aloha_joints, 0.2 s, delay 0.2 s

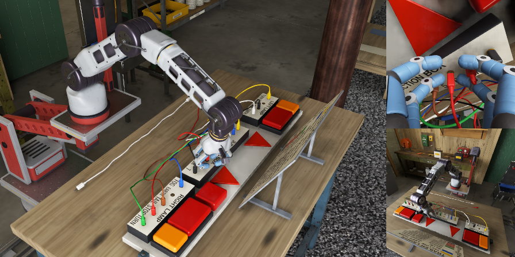R joints 8 48 67 6 80 116, 930 -57 918, -26 14 -96, -58 -82 4, 20, tips 18 -18 131, 18 18 131, -18 16 141, -18 -17 143. Torso joints 353. Base. Camera 1447 -931 1807, -45 67 -60, 83 56 1
[0.131, 0.846, 1.171, 0.103, 1.404, 2.029, 0.16, 0.018, -0.018, 0.131, 0.018, 0.018, 0.131, -0.018, 0.016, 0.141, -0.018, -0.017, 0.143, 0.353, 0.000, 0.000, 0.000]

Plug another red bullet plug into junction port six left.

[0.133, 0.849, 1.174, 0.109, 1.395, 2.018, 0.15, 0.018, -0.018, 0.131, 0.018, 0.018, 0.131, -0.018, 0.010, 0.145, -0.018, -0.016, 0.143, 0.353, 0.000, 0.000, 0.001]
